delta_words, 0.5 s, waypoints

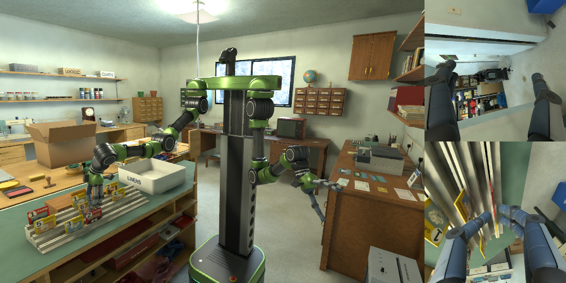R -516 482 883, -5 97 -23, 82 -9 -56, 13, tips 0 -15 146, 12 14 147, -12 15 147. L 431 391 739, 32 31 -90, -10 95 29, 126, tips 0 75 145, 12 -74 147, -12 -74 147. Base. Camera 587, 0 22 98, 100 -1 0

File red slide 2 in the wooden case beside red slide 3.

R down 28 near 2 close 13t500509500i500489500m500490500 L right 0 B500500500
